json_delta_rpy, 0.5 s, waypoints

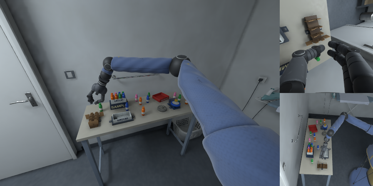R 890 104 194, 19 47 -86, 23 83 51, 7, tips 0 -16 177, 15 14 178, -15 14 178. Base. Head -19 26. Camera 144 -34 599, 85 -29 -44, -33 -94 0

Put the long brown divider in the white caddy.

{"arm": {"position": {"x": 20.9, "y": 25.2, "z": -37.8}, "rotation": {"roll": -7.3, "pitch": 28.0, "yaw": -48.3}, "thumb": {"thumb_x": 0.0, "thumb_y": -0.2, "thumb_z": -0.3}, "index": {"index_x": 0.0, "index_y": 0.3, "index_z": 0.4}, "middle": {"middle_x": 0.0, "middle_y": 0.3, "middle_z": 0.4}}, "base": {"forward": -0.1, "left": 0.2, "turn_left": 0.0}}
